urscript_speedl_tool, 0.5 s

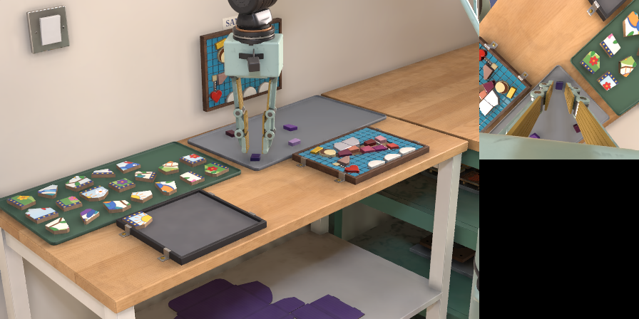R 20 674 1673, 0 100 0, -99 0 16, 33. Camera 723, -1 39 92, 100 2 0

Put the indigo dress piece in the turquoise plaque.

speedl(in_tool([0.000, 0.000, 0.026, 0.00, 0.00, 0.00]), a=5)
rq_move(207)
